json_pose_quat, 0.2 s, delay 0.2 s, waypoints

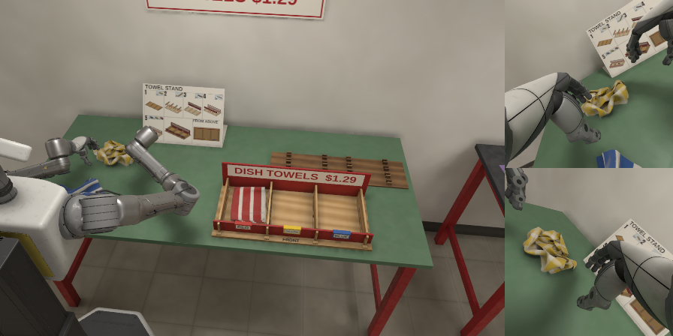R 746 -104 123, 16 9 -98, 88 44 19, 64, tips 12 11 134, 25 91 136, 6 91 135, -11 91 132. L 650 102 142, 23 -12 -97, -97 -3 -22, 68, tips 12 -9 134, 25 -93 135, 6 -94 135, -12 -94 132. Base. Camera -593 -746 1363, 71 7 -70, 11 -99 1
{"right": {"position": [0.746, -0.104, 0.123], "rotation": [0.046, 0.521, 0.849, 0.083], "gripper": 0.064, "thumb": [0.012, 0.011, 0.134], "index": [0.025, 0.091, 0.136], "middle": [0.006, 0.091, 0.135], "ring": [-0.011, 0.091, 0.132]}, "left": {"position": [0.650, 0.102, 0.142], "rotation": [0.035, -0.707, 0.695, -0.125], "gripper": 0.068, "thumb": [0.012, -0.009, 0.134], "index": [0.025, -0.093, 0.135], "middle": [0.006, -0.094, 0.135], "ring": [-0.012, -0.094, 0.132]}, "base": [0.000, 0.000, 0.000]}

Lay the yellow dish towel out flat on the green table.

{"right": {"position": [0.812, -0.057, 0.088], "rotation": [0.079, 0.446, 0.891, 0.025], "index": [0.025, 0.090, 0.136], "middle": [0.006, 0.090, 0.135]}, "left": {"position": [0.650, 0.130, 0.145], "rotation": [0.034, -0.705, 0.697, -0.125], "gripper": 0.070, "index": [0.025, -0.092, 0.135], "middle": [0.006, -0.095, 0.135]}}
